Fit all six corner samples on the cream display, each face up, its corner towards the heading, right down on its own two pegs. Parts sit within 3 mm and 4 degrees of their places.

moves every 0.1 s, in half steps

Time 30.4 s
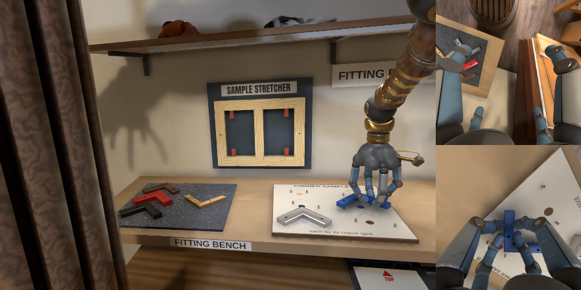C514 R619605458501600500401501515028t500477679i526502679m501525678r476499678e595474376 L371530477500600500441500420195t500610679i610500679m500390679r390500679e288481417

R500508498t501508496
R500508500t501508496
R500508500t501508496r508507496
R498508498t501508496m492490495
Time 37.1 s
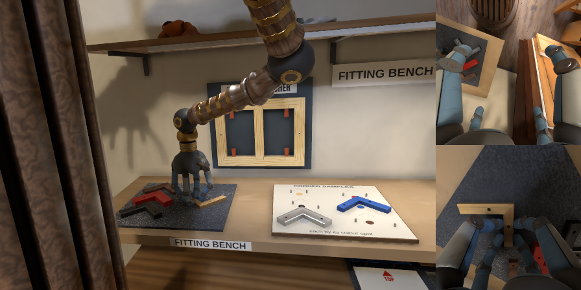C514 R474610488500600500402500518034t500473679i527501679m501527679r474499679e546498425 L371531477500600500441500420195t500610679i610500679m500390679r390500679e288481418

Rt500506496i488498494m500487494r515501493
Rt500507497m499488495
Rt500506497m497489495
Rm496491496r511504495
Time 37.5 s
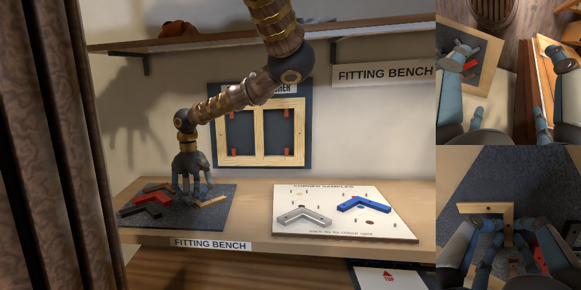C514 R474610488500600500402500518030t500474678i525501678m502524678r477498678e546498425 L371531477500600500441500420195t500610679i610500679m500390679r390500679e288481418

hold
R500492498i490497496m496491496
R502482498
R506472497500504500500
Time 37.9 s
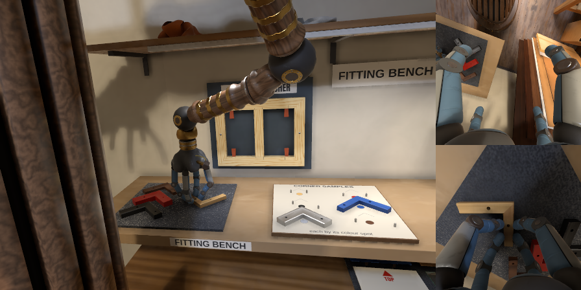C514 R474607488500600500402500519030t500474678i525501678m502524678r477498678e547497425 L371531477500600500441500420195t500610679i610500679m500390679r390500679e288481417

R512466496500508500500
R524462497500520500500
R540462499500534500500t500506497i490495495m495491496r511506495
R558470499500550500500e532502468
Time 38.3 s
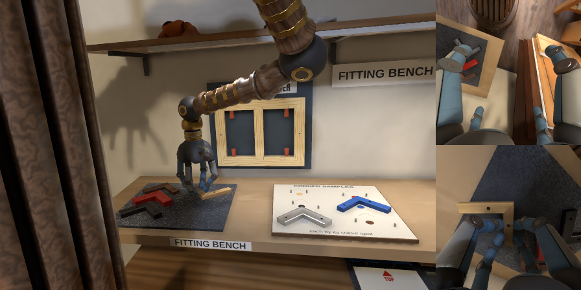C514 R481599489500600501408500538030t500474678i525501678m502524678r477498678e553496422 L371531477500600500441500420195t500610679i610500679m500390679r390500679e288481417

R574480497500562500500e533508457
R582490497500570500500e530516450
R584498497498574500500e523522447
R584500497498574500500e517524447
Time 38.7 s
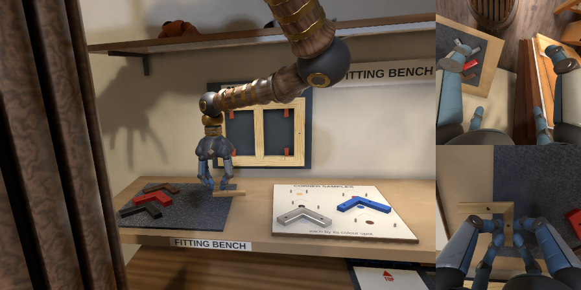C514 R499598488500600500441500581030t500474678i525501678m502524678r477498678e560499410 L371531477500600500441500420195t500610679i610500679m500390679r390500679e288481417

R586498497500574500500i490494495m494490495e513522448
R586500497500574500500e509522448
R586500497500574498500e506520455
R586500497500574498500m494490496r511507495
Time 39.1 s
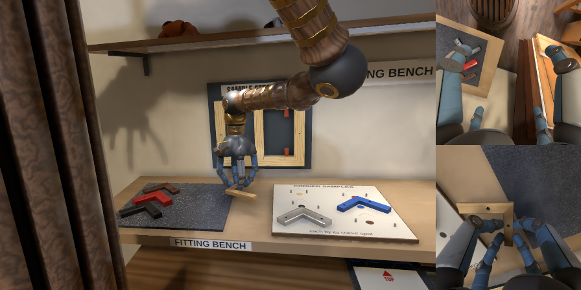C514 R518598488500600500494500600030t500474678i525501678m502524678r477498679e563504398 L371531477500600500441500420195t500610679i610500679m500390679r390500679e288481417

R586498497500574498500
R586498497500574498500
R584498497502574500500e496516470
R586500497502572498500i491493496m493490495e497512476
